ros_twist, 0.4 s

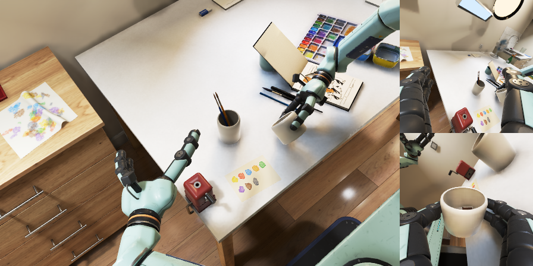R 526 -40 78, -21 94 -27, 50 -13 -86, 81, tips 0 -58 177, 15 45 177, -15 46 177. L 561 373 345, 77 -58 -26, -49 -80 34, 152, tips 0 92 177, 15 -91 178, -15 -91 178. Camera 165 466 975, 49 -26 -83, -60 -80 -10

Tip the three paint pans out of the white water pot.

right_twist: {linear: {x: 0.036, y: 0.009, z: -0.008}, angular: {x: -0.35, y: 1.19, z: -0.02}}
right_gripper: {position: 0.067}
right_thumb: {thumb_x: 0.000, thumb_y: 0.000, thumb_z: 0.000}
right_index: {index_x: 0.000, index_y: 0.000, index_z: 0.000}
right_middle: {middle_x: 0.000, middle_y: 0.000, middle_z: 0.000}
left_twist: {linear: {x: 0.000, y: 0.000, z: 0.000}, angular: {x: 0.00, y: 0.00, z: 0.00}}
left_gripper: {position: 0.152}
left_thumb: {thumb_x: 0.000, thumb_y: 0.000, thumb_z: 0.000}
left_index: {index_x: 0.000, index_y: 0.000, index_z: 0.000}
left_middle: {middle_x: 0.000, middle_y: 0.000, middle_z: 0.000}
